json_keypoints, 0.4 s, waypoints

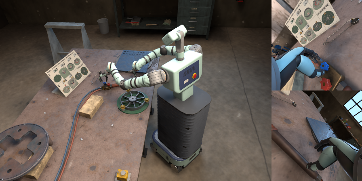R 521 98 100, 0 0 -100, 90 -43 0, 50, tips 13 8 104, 20 70 105, 5 70 105. L 669 364 89, 0 0 -100, -65 -76 0, 30, tips 11 -18 104, 21 -61 105, 5 -60 105. Base. Camera -805 1058 1361, 60 -44 -67, -63 -77 -7
{"right": {"points": [521.2, 97.7, 219.8, 489.7, 113.0, 99.8, 552.9, 82.8, 99.8], "thumb": [12.9, 7.6, 104.4], "index": [19.7, 70.2, 105.3], "middle": [5.3, 70.2, 105.0]}, "left": {"points": [668.7, 364.6, 208.9, 652.6, 345.3, 89.0, 685.0, 383.2, 88.9], "thumb": [11.5, -18.0, 104.3], "index": [21.3, -61.3, 105.0], "middle": [5.3, -59.7, 104.5]}, "base": [0.0, 0.0, 0.000]}

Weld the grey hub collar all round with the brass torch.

{"right": {"points": [521.4, 97.8, 219.7, 489.7, 113.1, 99.8, 553.1, 82.8, 99.7], "thumb": [12.9, 7.1, 104.5], "index": [19.6, 70.4, 105.3], "middle": [5.3, 70.4, 105.0]}, "left": {"points": [659.3, 351.8, 224.8, 635.4, 335.2, 104.8, 683.1, 368.0, 104.7], "thumb": [12.0, -13.3, 104.2], "index": [20.2, -64.3, 104.8], "middle": [5.2, -63.6, 105.3]}, "base": [0.1, -0.1, 0.000]}
